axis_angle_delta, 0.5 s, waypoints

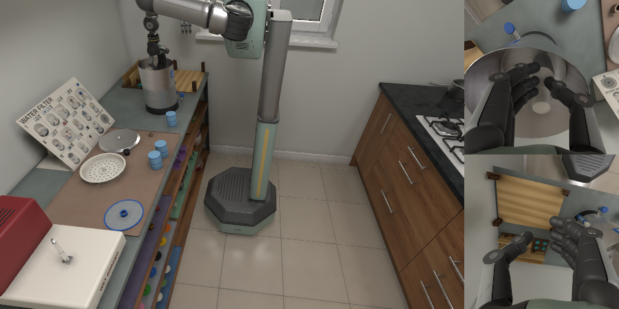R 437 -403 1221, 0 -1 -100, -28 96 -1, 25, tips 0 -23 145, 23 21 147, 0 21 146, -23 20 146. L 520 -55 1106, 0 0 -100, 50 87 0, 6, tips 0 13 144, 23 -11 147, 0 -11 146, -23 -11 146. Base. Camera -24 1314 1723, 6 -75 -66, -99 -11 3

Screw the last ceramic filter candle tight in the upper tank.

right position: 0.1 0.0 0.0; rotation: -0.12 0.51 0.85 0.5; gripper: 2.5; thumb: 0.0 0.0 0.0; index: 0.0 0.0 0.0; middle: 0.0 0.0 0.0; ring: 0.0 0.0 0.0
left position: 0.1 0.0 -0.5; rotation: 0.00 0.01 -1.00 67.0; gripper: 0.9; thumb: 0.0 -0.1 0.0; index: 0.0 0.0 0.0; middle: 0.0 -0.2 0.2; ring: 0.0 -0.1 0.1
base: 0.0 0.0 0.0
